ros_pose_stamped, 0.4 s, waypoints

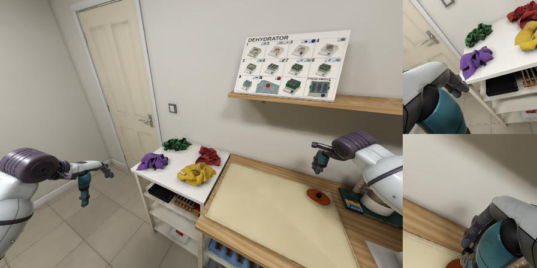R 788 -426 206, 4 0 -100, 94 -35 4, 6, tips 21 43 153, 34 71 155, 9 68 154. L 418 551 211, 0 0 -100, -98 -18 0, 119, tips 21 14 152, 30 -130 154, 6 -130 154. Base. Camera 135 22 684, 86 22 -47, 25 -97 0
right_pose: {position: {x: 0.7881, y: -0.4256, z: 0.2062}, orientation: {x: 0.821, y: 0.571, z: 0.014, w: 0.013}}
right_gripper: {position: 0.0057}
right_thumb: {thumb_x: 0.0212, thumb_y: 0.0434, thumb_z: 0.1530}
right_index: {index_x: 0.0338, index_y: 0.0710, index_z: 0.1546}
right_middle: {middle_x: 0.0093, middle_y: 0.0680, middle_z: 0.1537}
left_pose: {position: {x: 0.4181, y: 0.5513, z: 0.2115}, orientation: {x: -0.767, y: 0.642, z: 0.000, w: 0.002}}
left_gripper: {position: 0.1190}
left_thumb: {thumb_x: 0.0214, thumb_y: 0.0135, thumb_z: 0.1519}
left_index: {index_x: 0.0299, index_y: -0.1296, index_z: 0.1536}
left_middle: {middle_x: 0.0058, middle_y: -0.1301, middle_z: 0.1545}
base: {forward: 0.0000, left: 0.0000, turn_left: 0.000}

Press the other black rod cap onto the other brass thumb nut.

right_pose: {position: {x: 0.7759, y: -0.5697, z: 0.2544}, orientation: {x: 0.795, y: 0.606, z: 0.021, w: 0.023}}
right_gripper: {position: 0.0000}
right_thumb: {thumb_x: 0.0229, thumb_y: 0.0492, thumb_z: 0.1514}
right_index: {index_x: 0.0328, index_y: 0.0662, index_z: 0.1530}
right_middle: {middle_x: 0.0092, middle_y: 0.0668, middle_z: 0.1531}
left_pose: {position: {x: 0.4182, y: 0.5514, z: 0.2115}, orientation: {x: -0.767, y: 0.642, z: 0.001, w: 0.002}}
base: {forward: 0.0002, left: 0.0001, turn_left: 0.000}
